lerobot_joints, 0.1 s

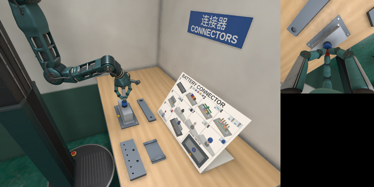R joints 18 -4 112 25 -77 140, 399 -56 940, -1 0 -100, -92 -38 0, 10, tips 0 -12 152, 12 7 152, -12 7 152. Torso joints 834. Base. Camera 287 -736 1432, 25 79 -56, 95 -31 -2
{"j1.pos": 18.2, "j2.pos": -4.5, "j3.pos": 111.9, "j4.pos": 25.4, "j5.pos": -76.6, "j6.pos": 140.5, "grip.pos": 7, "thumb_x.pos": 0.0, "thumb_y.pos": -12.3, "thumb_z.pos": 151.7, "index_x.pos": 11.8, "index_y.pos": 6.8, "index_z.pos": 151.6, "middle_x.pos": -12.0, "middle_y.pos": 6.9, "middle_z.pos": 151.9, "t1.pos": 834.5, "forward.pos": 0.0, "left.pos": 0.0, "turn_left.pos": 0.0}

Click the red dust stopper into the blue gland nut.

{"j1.pos": 18.2, "j2.pos": -4.6, "j3.pos": 111.3, "j4.pos": 25.5, "j5.pos": -75.9, "j6.pos": 140.2, "grip.pos": 0, "thumb_x.pos": 0.0, "thumb_y.pos": -4.3, "thumb_z.pos": 148.3, "index_x.pos": 2.3, "index_y.pos": 1.1, "index_z.pos": 146.3, "middle_x.pos": -1.0, "middle_y.pos": 0.5, "middle_z.pos": 146.3, "t1.pos": 834.5, "forward.pos": -0.1, "left.pos": 0.0, "turn_left.pos": 0.0}
